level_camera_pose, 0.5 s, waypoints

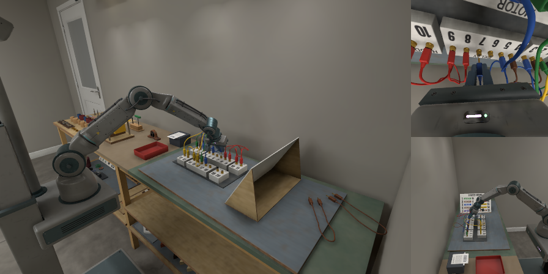R 69 522 1138, 27 81 52, -89 0 46, 12. Base. Camera 629, -1 36 93, 100 4 0
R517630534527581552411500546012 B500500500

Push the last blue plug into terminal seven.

R517632535527581552411500546000
